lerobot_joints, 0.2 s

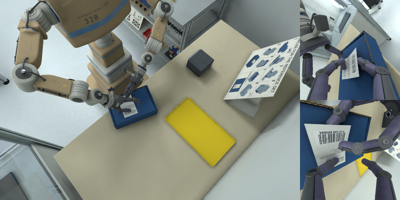R joints 94 43 -109 89 -32 6 73, 541 -184 917, 39 54 -75, 26 72 65, 58, tips 0 -37 146, 0 38 147. L joints 69 1 -92 65 -15 4 97, 468 -178 914, 21 -89 -40, -58 22 -78, 29, tips 0 25 146, 0 -21 147. Torso joints 489. Base. Camera 855 -338 1860, -28 24 -93, 68 74 -1
{"right_j1.pos": 94.0, "right_j2.pos": 42.7, "right_j3.pos": -108.6, "right_j4.pos": 89.1, "right_j5.pos": -31.6, "right_j6.pos": 6.4, "right_j7.pos": 73.4, "right_grip.pos": 46, "right_thumb_x.pos": 0.0, "right_thumb_y.pos": -36.9, "right_thumb_z.pos": 145.8, "right_index_x.pos": 0.0, "right_index_y.pos": 38.0, "right_index_z.pos": 146.7, "left_j1.pos": 68.8, "left_j2.pos": 1.3, "left_j3.pos": -91.8, "left_j4.pos": 65.4, "left_j5.pos": -15.2, "left_j6.pos": 4.5, "left_j7.pos": 97.2, "left_grip.pos": 23, "left_thumb_x.pos": 0.0, "left_thumb_y.pos": 25.3, "left_thumb_z.pos": 146.4, "left_index_x.pos": 0.0, "left_index_y.pos": -20.7, "left_index_z.pos": 146.6, "t1.pos": 488.8, "forward.pos": 0.0, "left.pos": 0.0, "turn_left.pos": 0.0}

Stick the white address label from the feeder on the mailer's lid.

{"right_j1.pos": 93.2, "right_j2.pos": 42.7, "right_j3.pos": -108.9, "right_j4.pos": 88.8, "right_j5.pos": -31.3, "right_j6.pos": 6.3, "right_j7.pos": 73.2, "right_grip.pos": 61, "right_thumb_x.pos": 0.0, "right_thumb_y.pos": -55.9, "right_thumb_z.pos": 145.8, "right_index_x.pos": 0.0, "right_index_y.pos": 37.7, "right_index_z.pos": 146.8, "left_j1.pos": 70.2, "left_j2.pos": 0.4, "left_j3.pos": -90.6, "left_j4.pos": 64.2, "left_j5.pos": -19.9, "left_j6.pos": 5.6, "left_j7.pos": 101.3, "left_grip.pos": 22, "left_thumb_x.pos": 0.0, "left_thumb_y.pos": 23.4, "left_thumb_z.pos": 146.4, "left_index_x.pos": 0.0, "left_index_y.pos": -20.3, "left_index_z.pos": 146.5, "t1.pos": 488.5, "forward.pos": -0.1, "left.pos": 0.0, "turn_left.pos": 0.0}
